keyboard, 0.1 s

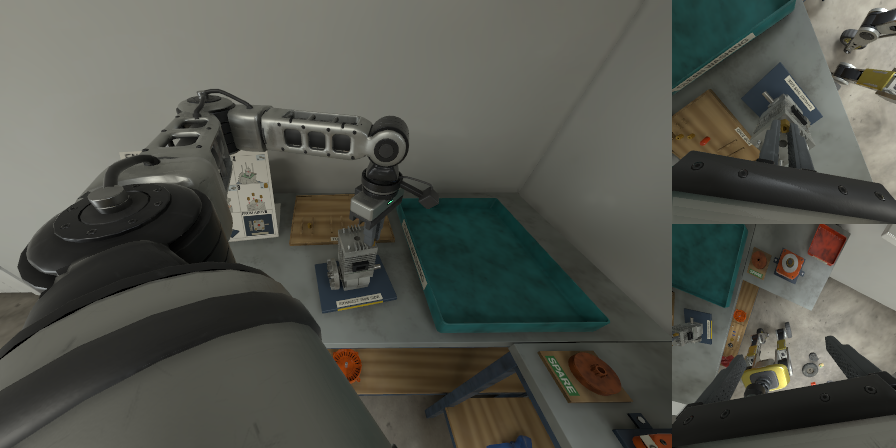R 370 8 -65, 0 100 0, 60 0 -80, 110. L 78 345 340, -1 100 1, -67 0 -74, 12. Base. Head 53 42. Camera 549, 0 67 74, 100 0 0

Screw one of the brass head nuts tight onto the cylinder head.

L> e13 x12
